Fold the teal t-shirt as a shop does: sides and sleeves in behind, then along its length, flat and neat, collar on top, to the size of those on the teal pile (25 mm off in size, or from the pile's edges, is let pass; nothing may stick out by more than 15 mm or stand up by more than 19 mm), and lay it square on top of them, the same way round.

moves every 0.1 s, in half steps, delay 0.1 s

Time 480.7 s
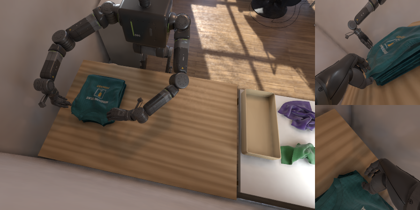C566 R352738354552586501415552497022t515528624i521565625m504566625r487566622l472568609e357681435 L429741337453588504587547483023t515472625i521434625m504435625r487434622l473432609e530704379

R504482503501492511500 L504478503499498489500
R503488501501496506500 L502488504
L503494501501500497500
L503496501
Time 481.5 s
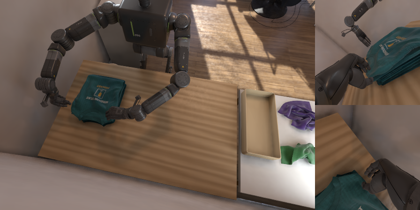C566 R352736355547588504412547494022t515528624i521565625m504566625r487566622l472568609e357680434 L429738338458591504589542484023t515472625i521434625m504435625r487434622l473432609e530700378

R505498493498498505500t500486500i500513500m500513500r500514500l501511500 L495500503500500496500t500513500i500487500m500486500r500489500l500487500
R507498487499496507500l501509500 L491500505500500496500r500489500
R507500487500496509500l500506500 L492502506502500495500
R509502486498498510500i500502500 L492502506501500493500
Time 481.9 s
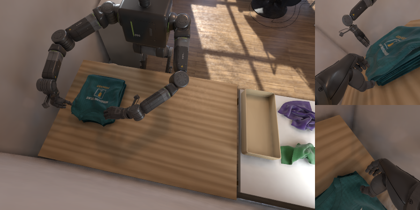C566 R352737353544590504410544492048t515515624i521578625m504578625r487579622l473580609e358680433 L428738338461592504590539484047t515484625i521422625m504421625r487422622l473419610e529700377

R507502487498498513500 L492504506500500491500
R508504489498496513500 L491506505500500491500
R509506491499496512500 L493508504501500493500
R509510495498498510500 L494508506501500493500
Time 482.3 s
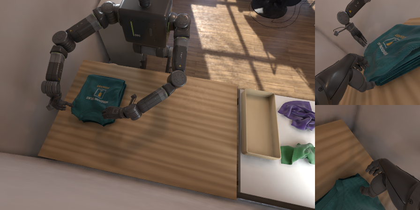C566 R353738350536593504407536490050t515514624i521579625m504579625r487580622l472582609e360680431 L426740339467594505593534484050t515485625i521421625m504420625r487420622l473419609e525698377

R508512498499498507500 L497512504
R505514502 L497514504
R505516502 L499516503500500500500
R505520502 L499516503
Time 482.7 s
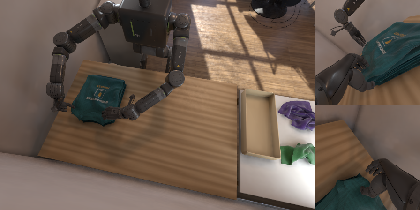C566 R354742349532595504406532489050t515514624i521579625m504579625r487580622l472582609e361681430 L425743339469595505594531484050t515485625i521421625m504420625r487420622l473419609e523698377

R504520500 L499518503
R504520500 L501518502
R503518501499500503500 L501516502
R504518503 L501514502
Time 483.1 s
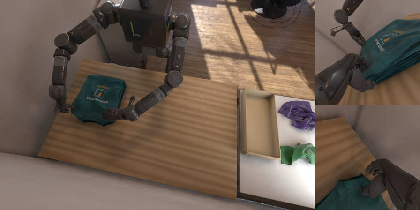C566 R355747349531595504406531489050t515514624i521579625m504579625r487580622l472582609e362684429 L424748339469595505594531484050t515485625i521421625m504420625r487420622l473419609e521701379

R504514503500500500500 L503512501
hold
R501500502
L502498504
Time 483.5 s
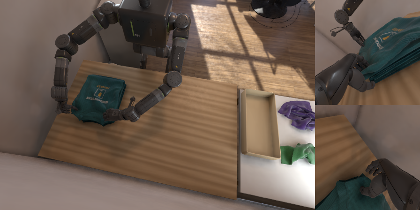C566 R355750349531595504406532489050t515514624i521579625m504579625r487580622l472582609e362685429 L424750339469595505594531484050t515485625i521421625m504420625r487420622l473419609e520701379

hold
Li499500500
L503498501
R504496503t500504500i500497500m500497500r500497500l500497500 Lt500495500i500503500m500503500r500503500l500502500
R505496502t500506500i500495500m500495500r500495500l500495500 L501496502t500494500i500505500m500505500r500505500l500504500
R507496501i500495500m500495500r500495500l500495500 L499496503r500506500
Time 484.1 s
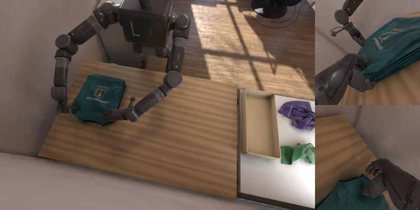C566 R355750349531595504406532489049t515515624i521579625m504579625r487580622l472581609e362685429 L424750339469595505594531484049t515484625i521421625m504421625r487421622l473419609e520702379

R507496501t500505500i500495500m500495500r500495500l500495500 L496496502t500495500i500505500m500505500r500506500l500504500
R508496502t500504500i500495500m500495500r500495500l500495500 L496498502t500495500i500505500m500505500r500506500l500504500
R508496502t500504500i500495500m500495500r500495500l500495500 L496498502t500495500i500505500m500505500r500506500l500504500
R506496503t500504500i500495500m500495500r500495500l500495500 L497496504t500495500i500505500m500505500r500506500l500504500
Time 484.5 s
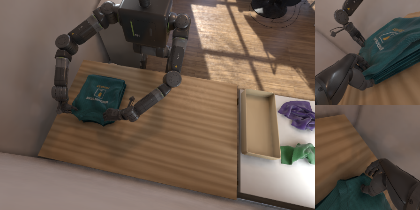C566 R356749349531595504406532489036t515521624i521572625m504572625r487573622l472574609e362685429 L423750340469595505594531484036t515478625i521426625m504427625r487428622l473424609e519701379

R506496503t500504500i500495500m500495500r500494500l500495500 L497496504t500495500i500506500m500505500r500506500l500504500
R507494501t500504500i500495500m500495500r500495500l500495500 L499498503t500494500i500506500m500505500r500506500l500504500
R507494501t499505500i500495500m500495500r500494500l500495500 L496496502t500494500i500506500m500505500r500506499l500505500
R508496502t499505500i500495500m500495500r500494500l500495500 L496496502t500494500i500507500m500506500r500506499l500505500
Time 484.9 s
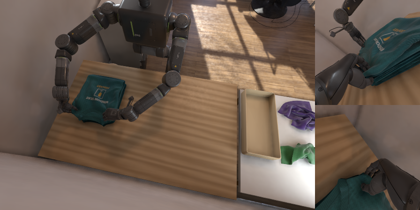C566 R357749349531595504406531489026t516525625i521566625m504566625r487566622l472568609e362685429 L422750340469595505594531484026t515472625i521432626m504432626r487436622l472429609e518701379

R508496502t500505500i500495500m500495500r500494500l500495500 L497496504t500493499i500507499m500506499r500506500l500506500
R508496502t500505500i500495500m500495500r500494500l500495500 L497498504t500493499i500508499m500506499r500505500l500506500
R508496502t500506500i500495500m500495500r500494500l501495500 L497498504t500492499i500507499m500506499r500505500l500506500
R507496501t500506500i500494500m500495500r500494500l501495500 L496498502t500499500i500506500m500505500r500506500l500506500
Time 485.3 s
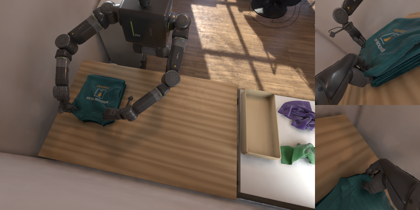C566 R358749349531595504406531489015t515530625i521560626m504560625r487559622l472562609e362684429 L421749340469595505594531484014t515467625i521438626m504439625r487443622l472436610e517701379

R507496501t500506500i500494500m500494500r500494500l500495500 L495498503t500499499i500506499m500505500r500505500l500506500
R508496502t500507500i500493500m500495500r500494500l500495500 L496498505i500507499m500505500r500506500l500506500
R508496502t500507499i500493499m500494499r500494499l500495500 L496498505i500507499m500505500r501506499l500506500
Rt500509499i500492498m500494499l500495500 L497498504m500506500l500506500
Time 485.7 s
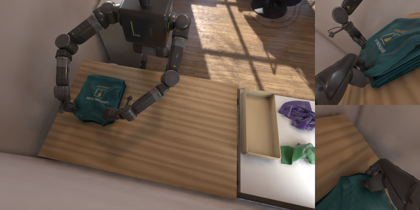C566 R359748349531595504406531489004t515535626i521554627m504554626r487550622l472555609e362684429 L420749340469595505594531484011t515470625i521443626m504444626r487449622l472445610e516700380

R505496502t500506499m500493499l500495500 L497498504i500507499m500506499l501505500
Rt501519494i499489496m500495497 L499500503i500507499m500506499
Rt503533486i498482492m501491495r500499500 Lm500506499r500501500
Rt505544478i497476489m501488493 Lt501487497i499505498m501503498
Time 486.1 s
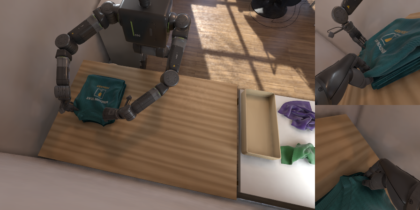C566 R360748349531595504406531489002t515535626i522552626m504551627r487548621l472550609e362684429 L419748340469595505594531484009t515472625i522447626m504448626r488452621l473450610e515700380

Rt505542478 Lt501485497i499506498m501504498
Lt501485497
Lt501485496i499507497
Ri498475488 Lt501484496i499509497m500506498
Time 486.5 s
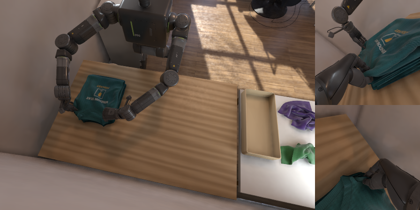C566 R360748349531595504406532489000t515539625i521553626m501551626r487547621l472549609e362684429 L419748340469595505594531484006t515469625i522448626m504449626r488452622l473451610e515700380

Rt505540479 Lt501483495m500506497
Lt501482495i499510496
Lt501480494i498511496m501507497
Lt502479494m501507497
R503492501 L505496502t502479493i499512495
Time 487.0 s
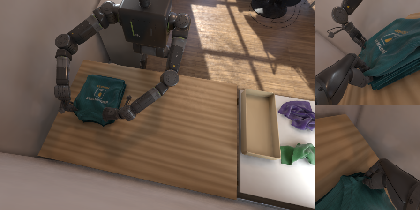C566 R360748349531595504406532489000t516539625i521553626m501551626r487547621l472549609e362684429 L419748340469595505594531484005t515468625i521448626m504449627r488452622l473451610e515700380

R502484504498500501500 L505488502t502477492i499513495m501508496
R502478504 L505482502497500499500t502476492m501509496e511486492
R502474504496500502500 L505476504496500500500t502476491i498514494
R503472505 L506472506t502475491i499515494
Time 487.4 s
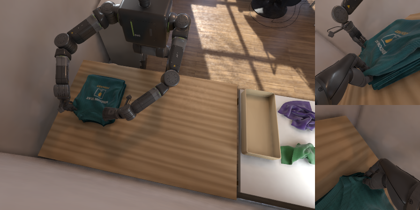C566 R359746350531595503406531488000t516539625i521553626m501551626r487547621l472549609e361683430 L419746340470595504594531484004t515467625i521447626m504449627r488452622l473451610e517699379

R501470506496500500500 L506472506498500501500t503474491i499516494m500509495
R502472504 L503472505496500502500t503473490m500510495
R502474504 L502474504t503472489i501517493
R502478504498500501500 L504478503498500501500t504470488i503518493m502511495
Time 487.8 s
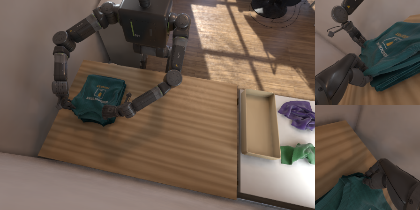C566 R360740350531595501406530487000t516539625i521553626m501551626r487547621l472549609e359681432 L419741341469595502594531483003t514467625i516448626m503449627r488452622l473451610e520697377

R500482504 L504482503498500501500t504469488
R502488504 L504488503t504468487i500519492m503511494
Lt504467486i500519492
R503496501 Lt504465485i499520491m502512493
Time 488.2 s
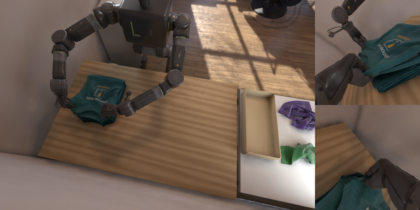C566 R359737351530595500405530487000t516539625i521553626m501551626r487547621l472549609e358680433 L420738341469595501593531483003t515467625i520448626m503450627r488452622l473451610e521695376

Lt503464484
Li498521491m499513493
Lt503463483i498522490
Lt503462482
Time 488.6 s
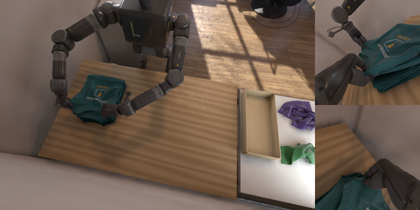C566 R359737350530595500405530487000t516539625i521553626m501551626r487547621l472549609e358680433 L420738341469595501593531483003t516467625i521448626m508449627r488452622l473451610e521695376

Lt503460481m498514492
Lt504459480i497522489
Li497523489m500515492
hold
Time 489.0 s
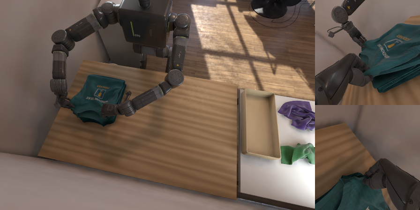C566 R359737350530595500405530487000t516539625i521553626m501551626r487547621l472549609e358680433 L420738341469595501593531483003t516467625i522449626m502450627r488452622l473451610e521695376

Lt504459480m504513493
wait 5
R503484505496500502500 L505484504497500499500
R502470508494500501500 L506472506496500500500
R503460510494500501500 L506462508492500502500
